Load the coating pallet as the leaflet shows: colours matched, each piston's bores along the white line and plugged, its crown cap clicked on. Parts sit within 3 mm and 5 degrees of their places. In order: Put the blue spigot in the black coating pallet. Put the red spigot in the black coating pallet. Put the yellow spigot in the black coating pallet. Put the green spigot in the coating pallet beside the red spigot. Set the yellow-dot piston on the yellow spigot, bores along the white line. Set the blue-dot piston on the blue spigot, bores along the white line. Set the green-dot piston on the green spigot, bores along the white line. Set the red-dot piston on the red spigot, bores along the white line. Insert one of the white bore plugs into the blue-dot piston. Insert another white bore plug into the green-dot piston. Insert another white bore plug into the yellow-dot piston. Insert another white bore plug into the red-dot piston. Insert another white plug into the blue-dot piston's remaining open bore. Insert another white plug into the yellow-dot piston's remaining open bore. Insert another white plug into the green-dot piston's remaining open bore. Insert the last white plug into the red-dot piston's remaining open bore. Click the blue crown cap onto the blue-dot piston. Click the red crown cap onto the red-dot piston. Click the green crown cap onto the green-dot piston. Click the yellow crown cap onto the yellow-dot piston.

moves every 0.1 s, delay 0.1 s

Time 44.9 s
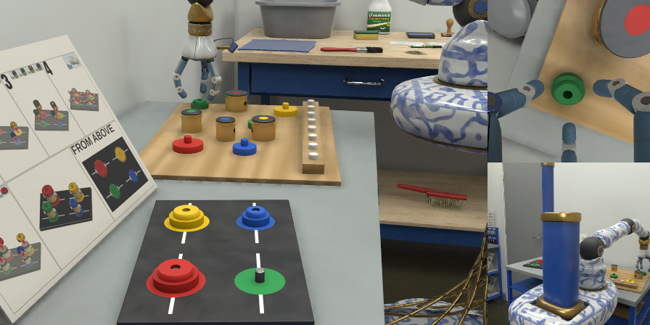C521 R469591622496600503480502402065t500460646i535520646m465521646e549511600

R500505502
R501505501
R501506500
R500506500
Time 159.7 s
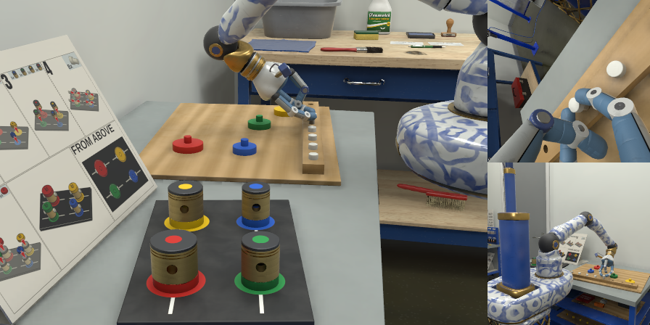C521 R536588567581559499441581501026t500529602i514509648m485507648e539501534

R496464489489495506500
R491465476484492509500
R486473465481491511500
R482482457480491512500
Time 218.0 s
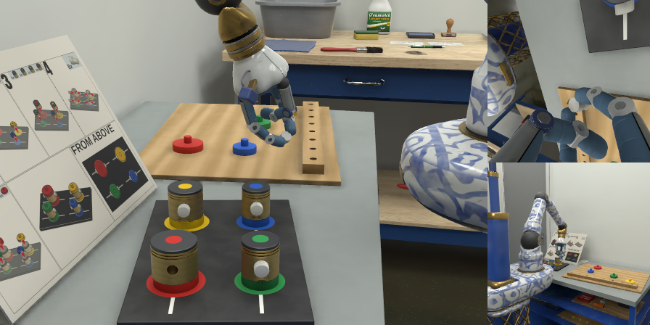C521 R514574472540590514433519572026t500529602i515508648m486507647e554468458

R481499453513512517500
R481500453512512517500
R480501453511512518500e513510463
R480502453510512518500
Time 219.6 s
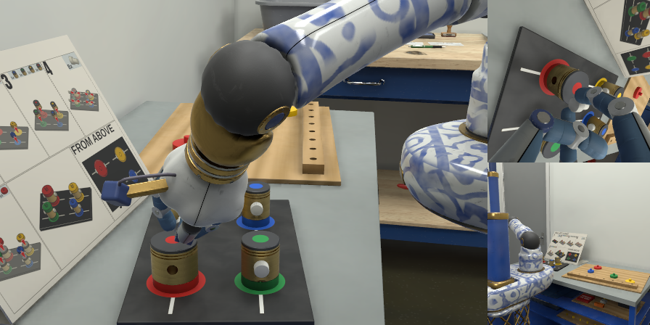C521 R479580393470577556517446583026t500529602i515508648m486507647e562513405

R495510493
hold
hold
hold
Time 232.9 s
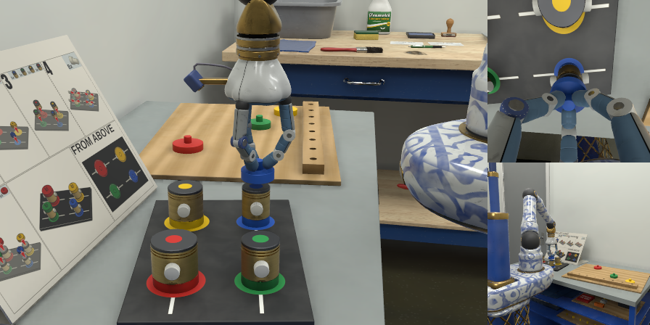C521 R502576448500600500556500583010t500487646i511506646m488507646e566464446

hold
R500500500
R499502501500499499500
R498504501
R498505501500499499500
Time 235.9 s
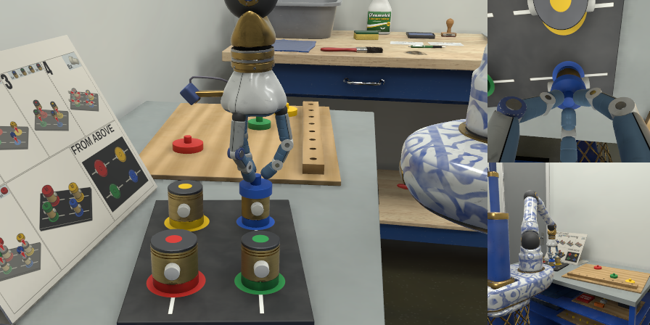C521 R502579448502600500555499583015t500485646i513507646m487508646e563466445

R494454515500502500500t500495500i505503500m495503500
R487458532500502500500t500495500i505503500
R481470549500503500500
R477485560500503500500
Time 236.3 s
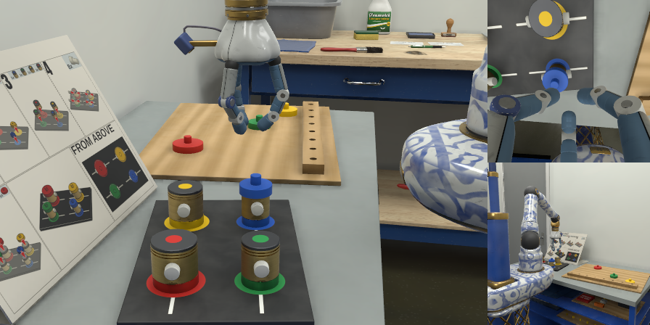C521 R498563458502600500557499582026t500479646i518510646m482510646e568461451

R477495564500503500500t500499501m499501501
R477503564501503500500
R476507563501503500500m499500500
R477510562501502501500
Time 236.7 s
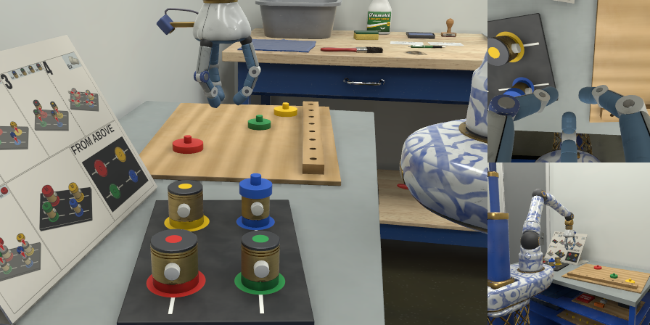C521 R488561484502600500561499579029t500477647i519511646m481511647e559464459

R476513563500502501500
R477517562500502501500
R477521561501502501500
R478525559501502501500
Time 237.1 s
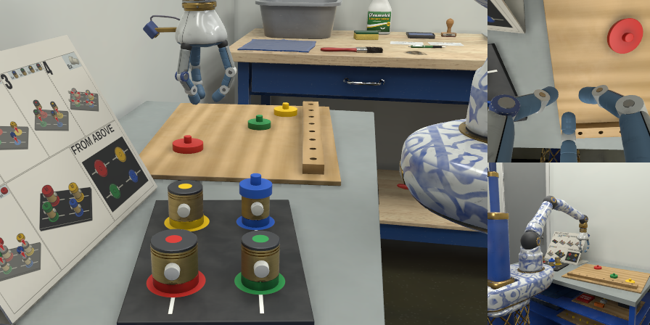C521 R478567510502600500563499577029t500477647i519511646m481511646e545475471

R479530556501502502500
R482536548501502502500
R486540538
R491537523500501501500
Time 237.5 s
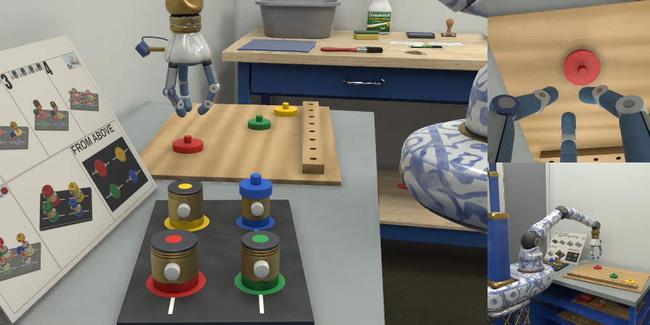C521 R470580532502600500565499576029t500477647i519511646m481511646e534491486

R495530512
R498517504501501502500
hold
hold
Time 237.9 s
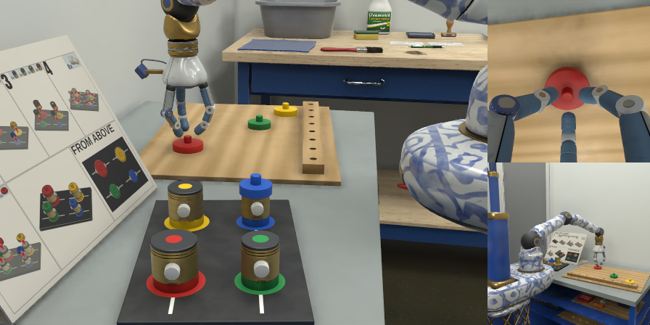C521 R469591537501600500566499575029t500477647i519511646m481511646e530501492

R499499499500500500500
hold
R500500500
hold
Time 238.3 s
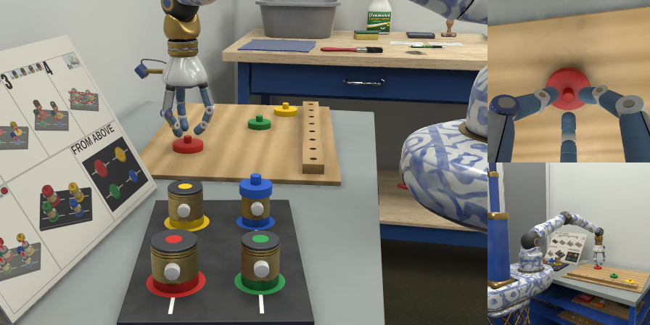C521 R468590537501600500566499575029t500477647i519511646m481511646e530501492

R501502500
R501503499500499501500
R500504499
R500505499
R500506500
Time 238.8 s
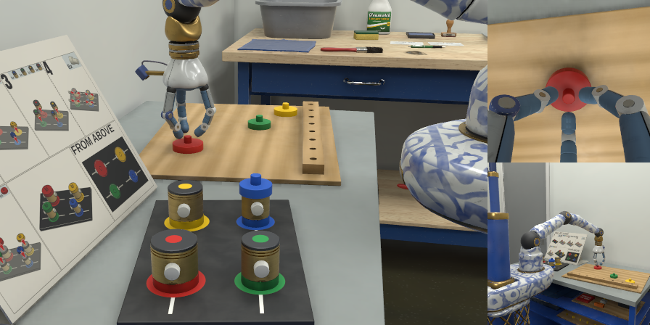C521 R468591537500600500566500575029t500477647i519511646m481511646e530500492

R500505500
R500504500
R500504500
hold
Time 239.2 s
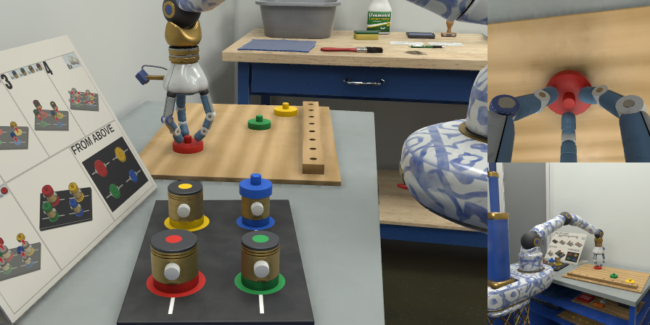C521 R468594537500600500566500575029t500477647i519511646m481511646e530501492

hold
R501500500
hold
Rt500504499i499499500m502499500
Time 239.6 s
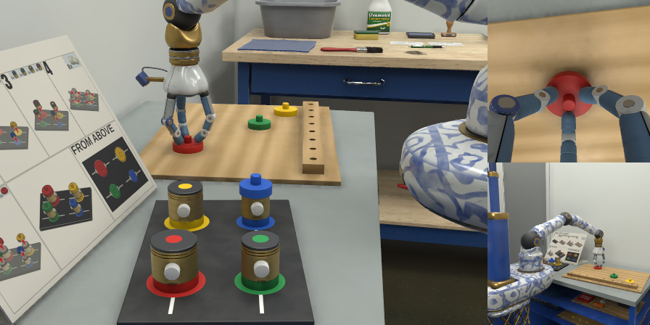C521 R469595537500600500566500575029t500477647i519511646m481511646e529502492

Rt500506499i497498500m504498500
Rt500505500
Rt500504500i497498500m504498500
Rt500504500i497498500m504498500
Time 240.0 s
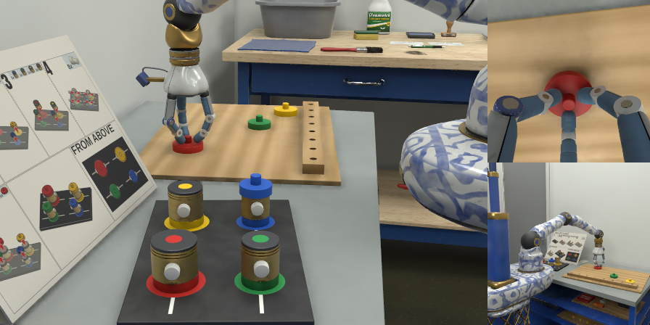C521 R469595537500600500566500575022t500483646i517510646m483509646e529502492

Rt500505500i497498500m504498500
Rt500504500i496498500m504498500
Ri496498500m504497500
Rt500503498i497498498m504498498
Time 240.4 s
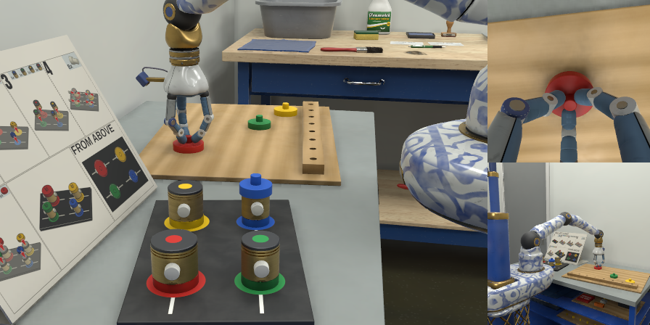C521 R469595537500600500566500575013t500487647i514508647m487508647e529502492

Rt500507496i491495495m510494494
Rt500512494i485492491m515491490
Rt500512494i485492491m515491490
Ri485492491
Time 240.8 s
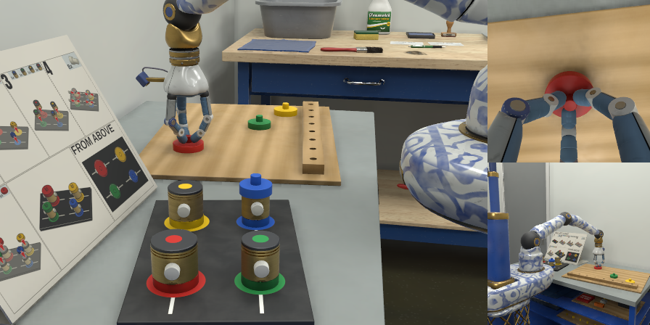C521 R469595537500600500566500575011t500488646i513507646m489507646e529502492

hold
hold
R500489500
R500477498
R501466487
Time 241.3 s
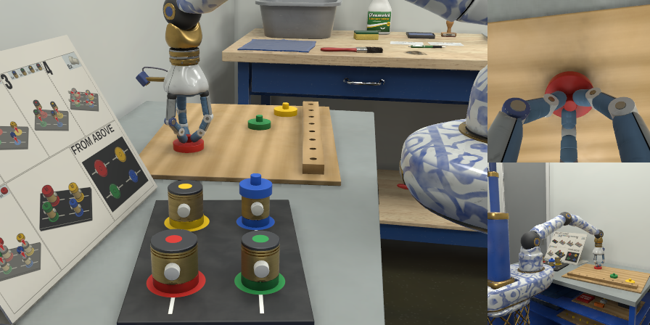C521 R469593537500600500566500575010t500488646i513507646m489507646e530501492

R502463473500499500500
R502468456500498500500
R503477444499498499500
R504485437499498499500
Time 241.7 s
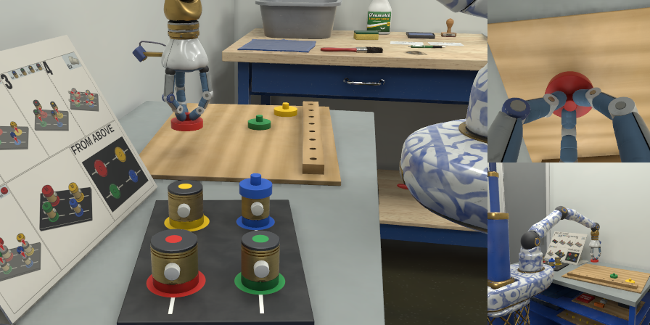C521 R469579526499600501565500576010t500488646i513507646m489507646e534490484

R504489435500498499500e513481459
R504491434500498499500e513485460
R504493434500498499500
R504494436
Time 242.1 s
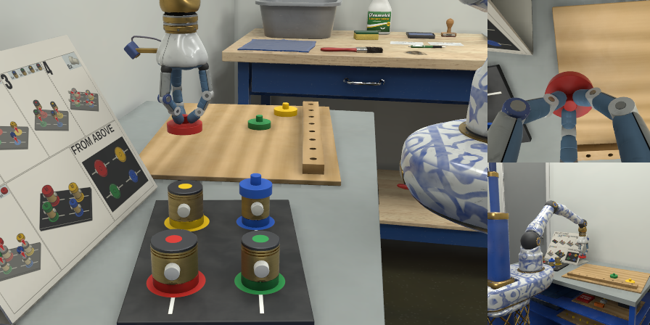C521 R471574500500600500562500578010t500488646i513507646m489507646e539481468

R503495435500498500500
R503497435
R504497434
R504498436499499499500
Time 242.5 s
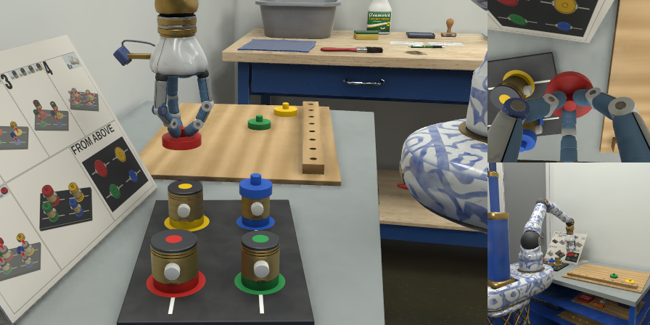C521 R472572472499600501561500580010t500488646i513507646m489507646e545478454

R504498436499498500500
R503499435500498500500
R503500434500498500500
R504501435
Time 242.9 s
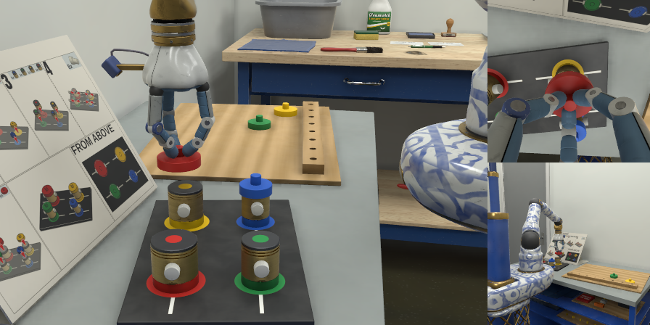C521 R474571445500600500559500581010t500488646i513507646m489507646e549478443

R504502436499499500500
R503504440
R503506446500499500500
R502509458
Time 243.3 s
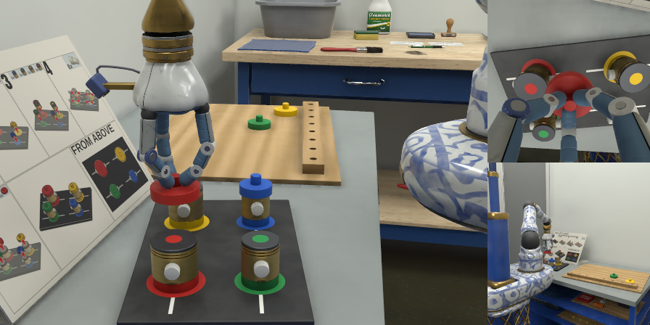C521 R475572418500600500558500582010t500488646i513507646m489507646e551484433

R502510473499499500500
R501507487
hold
hold
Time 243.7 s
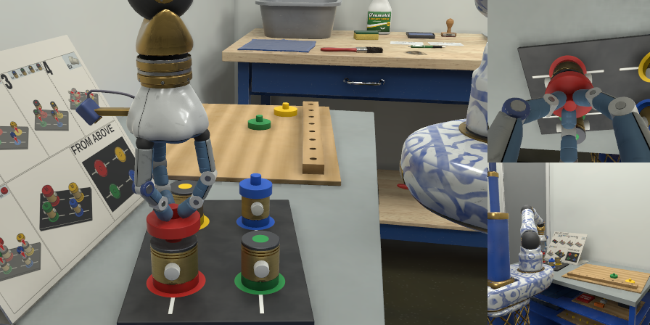C521 R476576405500600500557500582010t500488646i513507646m489507646e550490428

hold
hold
hold
R499499501
hold
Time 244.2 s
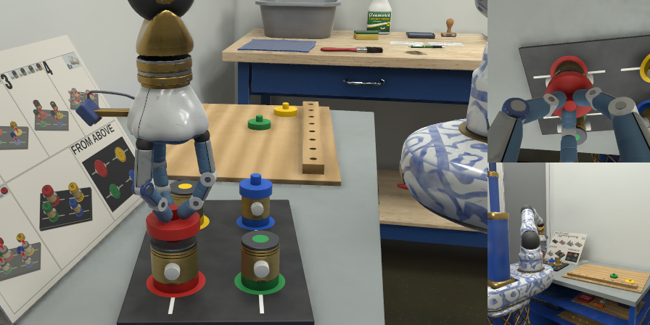C521 R476576405500600500557500582010t500488646i513507646m489507646e550489428

hold
hold
R501501500
R501503500500500501500
R501504499
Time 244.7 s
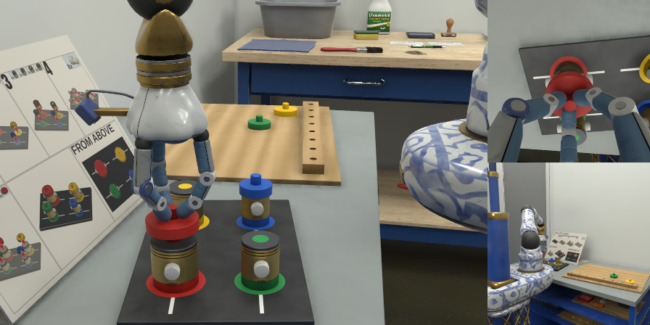C521 R476576405500600500557500582010t500488646i513507646m489507646e550489428

R500505500
R500506500
R500506500
R501506500
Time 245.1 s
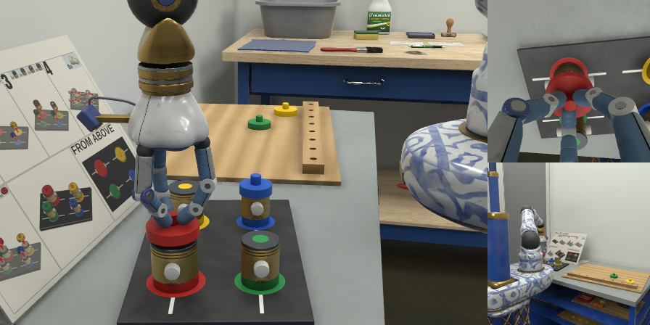C521 R476578405499600500557501582010t500488646i513507646m489507646e550490427

R501506500
R500505500
R500505500
R500506500
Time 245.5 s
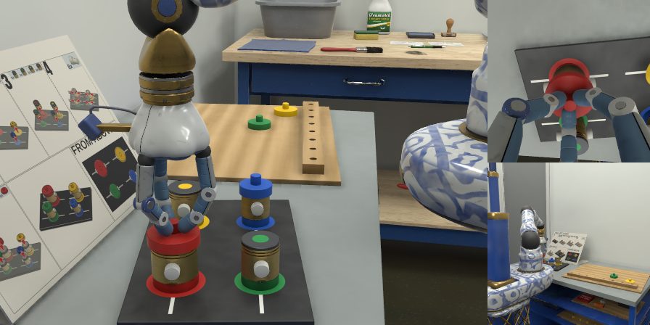C521 R476581405499600500557501582010t500488646i513507646m489507646e550491427

R500506500
R500506500
R500508500
R500510500
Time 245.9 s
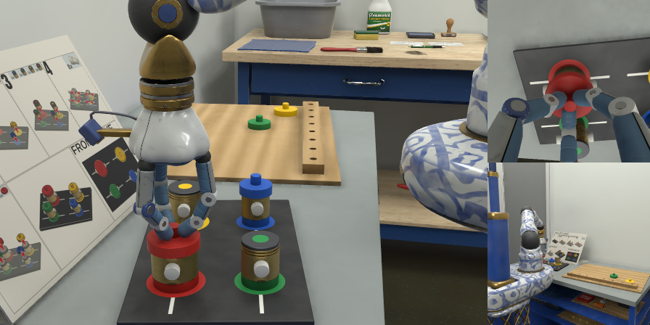C521 R476582405499600499557501582010t500489646i513507645m489507646e550491427

R500512501
R499501500500500500500
hold
R500501500
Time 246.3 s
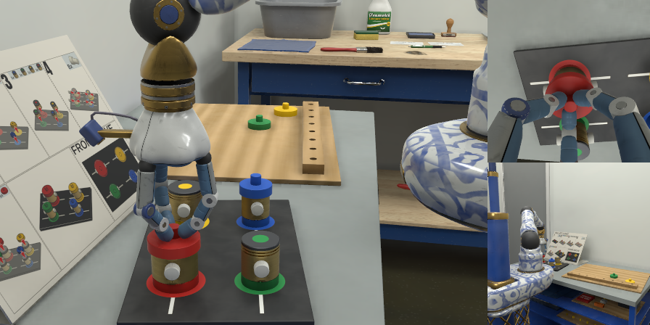C521 R476583405499600499557501582010t500489645i513507645m489507645e550491427

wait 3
Ri486493493
Rt500505498i493496497m507496497
R501500501t500499500i500499500m500500501
R500499501i501500500m499500500
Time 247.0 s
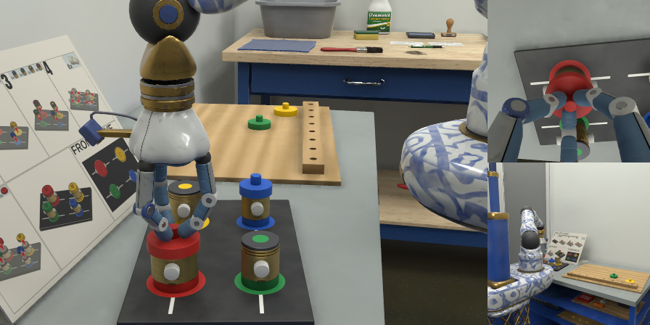C521 R476582405499600499557501582011t500488646i513507646m488507646e550491427

R500497501t500499500i501501500m499501500
R500489500t500499499i501501499m498501499
R500479501501501500500t500497499i502502499m498502499
R501465505t500492500i505503500m495503500
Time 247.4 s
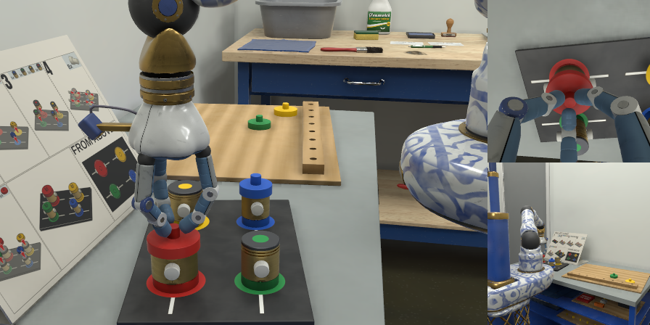C521 R476579405499600499557501582015t500486646i515508645m486508646e550490427

R503454513i504503501
R506456531500501499500
R509464547i501501501m498501501
R510476559500502499500
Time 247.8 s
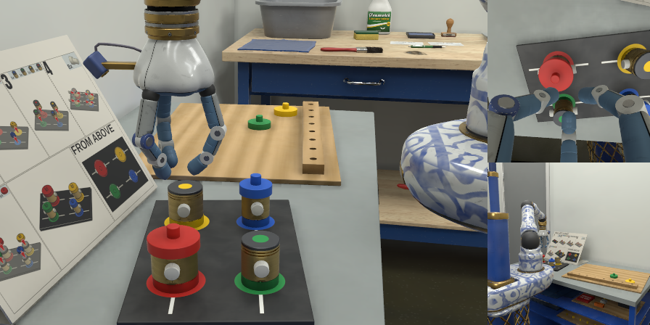C521 R478563414499600500558501581027t500478646i519511646m482511646e554481432

R511485563
R512492565
R512495565501501499500
R512498566501502499500
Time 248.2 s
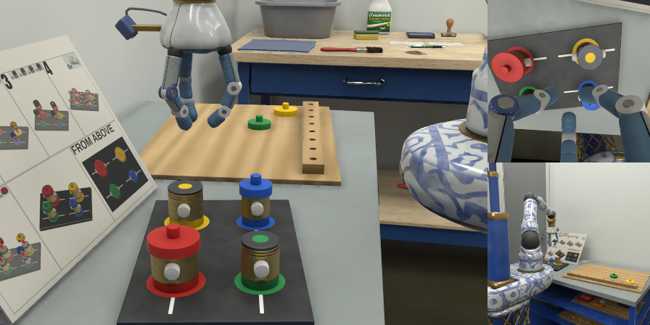C521 R482557440499600499559501580028t500478646i519511646m481511647e560469443

R512500566
R512502566500501499500
R513502565
R512504565501501500500
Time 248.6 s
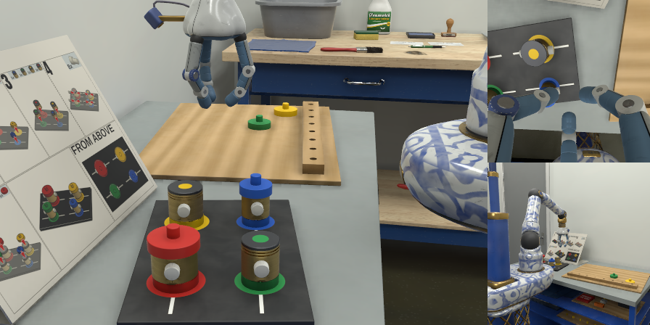C521 R487557468500600499561501579028t500478646i519511646m481511647e561464454

R512505564501502500500
R512506564
R511506564
R512508564501501499500
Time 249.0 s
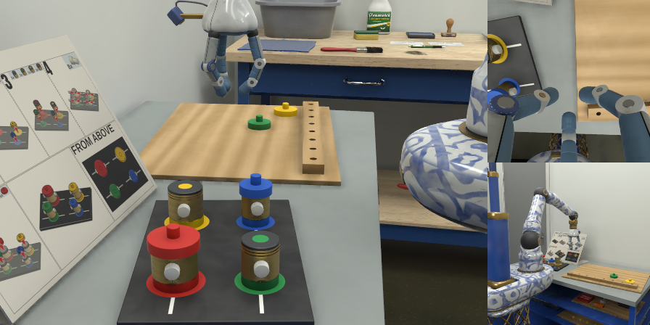C521 R492559495500600500563501578028t500478646i519511646m481511647e560462464

R512509564
R512510564500501500500e484510524
R511511564500501500500e484512526
R511513564501501500500
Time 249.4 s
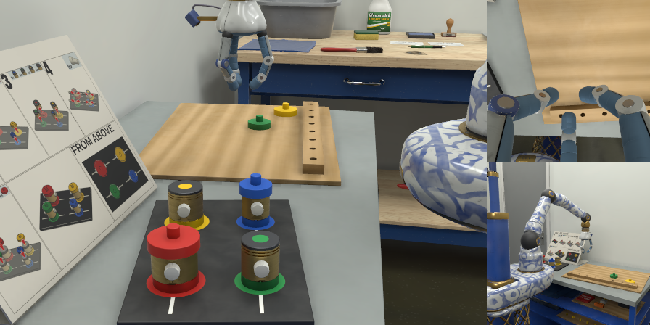C521 R497563522500600499564500577028t500478646i519511646m481511647e555465474

R511514564501502500500
R511516562
R511519562
R511523561501501501500
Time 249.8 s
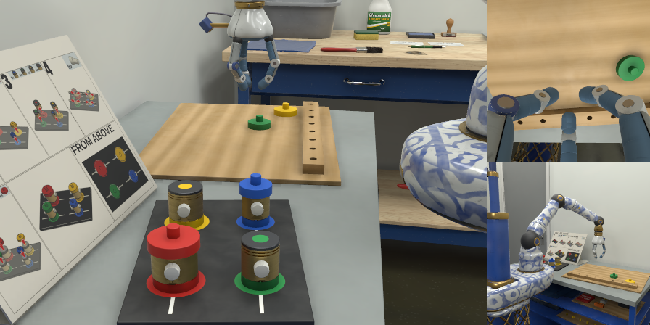C521 R502570549501600500565499576028t500478646i519511646m481511647e548473489

R511526558
R510531551
R507533542501501501500
R504532527
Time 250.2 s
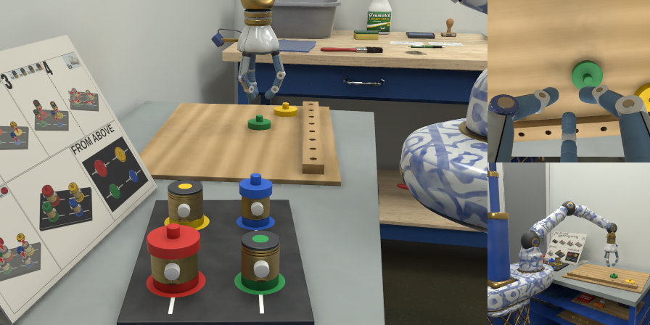C521 R506581572501600500566499575028t500478646i519511646m481511647e544484506

R502526513
R500515504
R500505501
R500500499500500500500
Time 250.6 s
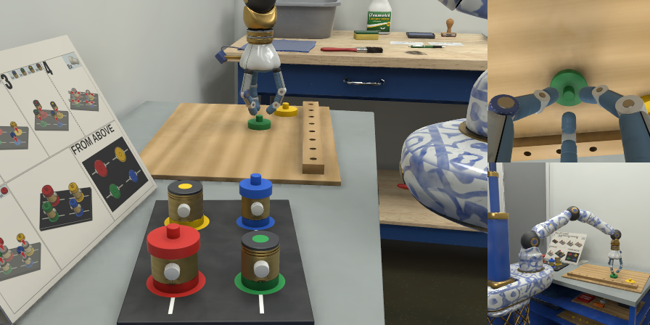C521 R507590578500600500566499575028t500478646i519511646m481511647e542493513

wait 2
R500500500
hold
R500501500
R499503501
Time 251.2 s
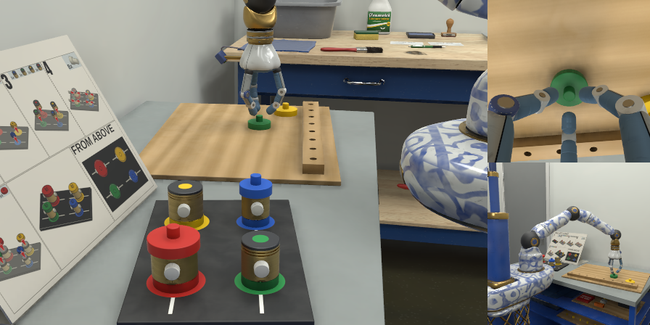C521 R507590577500600500566499575028t500478646i519511646m481511647e542493513

R499504501
R499505501
R500504500
R500504500
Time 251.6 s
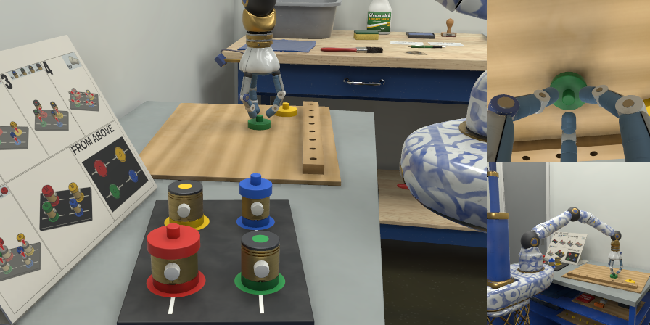C521 R507592578501600500566499575028t500478646i519511646m481511647e542494514

R500505500
R500505500
R500504500
hold
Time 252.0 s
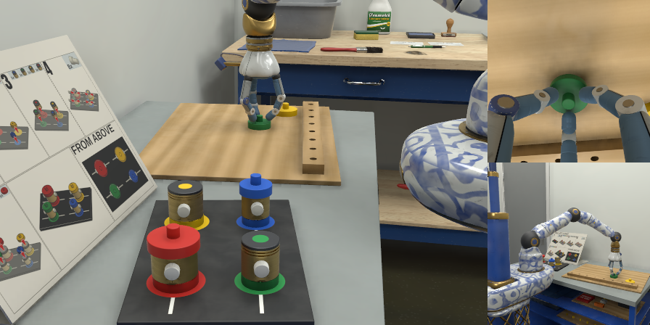C521 R507594578501600500566499575028t500478646i519511646m481511647e542495514

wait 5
R500500499
hold
hold
hold
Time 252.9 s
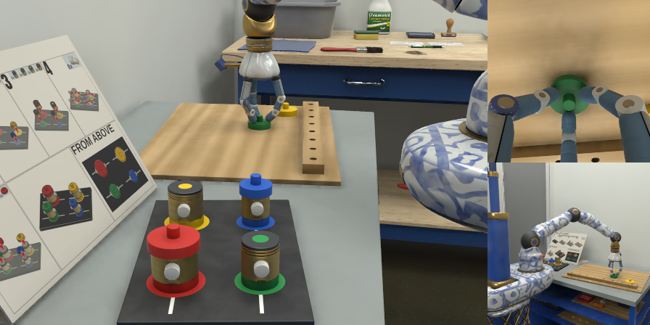C521 R507595577500600500566499575028t500478646i519511646m481511647e541495514

Rt500504501i496498500m504497500
hold
Rt500505500i496498500m505497500
Rt500506500i496498500m505497500
Rt500506500i496498500m505497500
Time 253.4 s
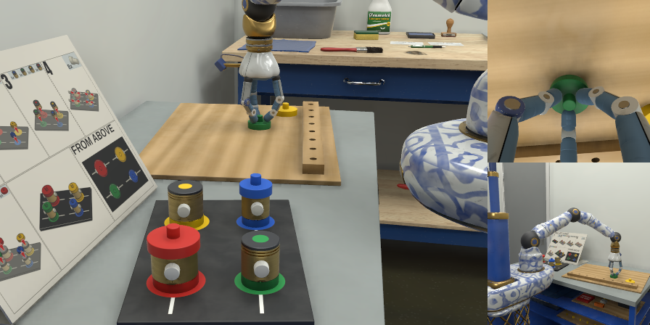C521 R507595577500600500566499575019t500483647i515509647m485508647e541495514

Rt500505500i496497500m505497500
Rt500501500i498499500m501500500
Rt500505497i494496496m507496496
Rt500510494i488493492m513492491
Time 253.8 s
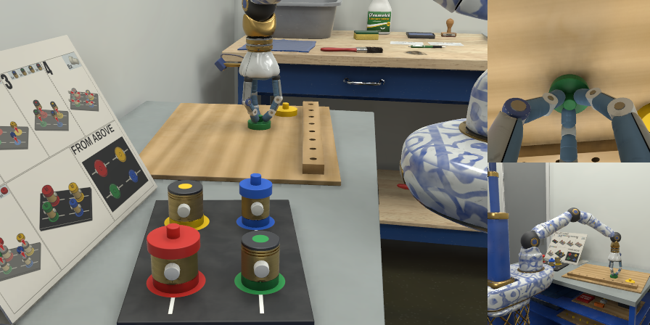C521 R507595577500600500566499575013t500486647i513508647m488507648e541495514

Rt500514493i483491490m517490489
Rt500513493i484491491
Ri485491491
hold
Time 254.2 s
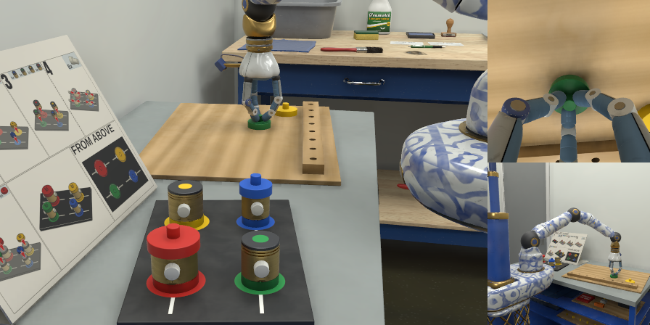C521 R507595577500600500566499575010t500488646i512507646m489506646e541495514

hold
R500489500
R500477498500499500500
R500466488
R500462474500499500500
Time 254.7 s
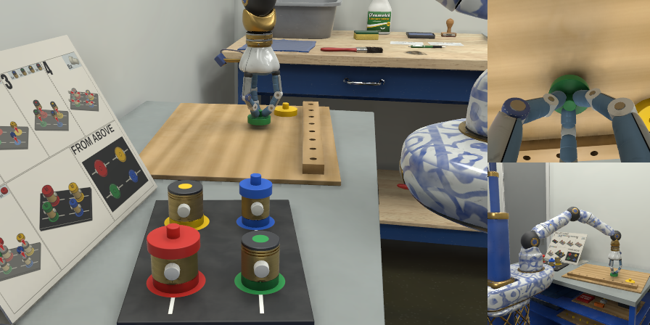C521 R507590577500600500566499575010t500488646i512507646m489506646e542492513

R499466457500499500500
R499475444500498500500
R498483437499498499500
R498488435499498499500
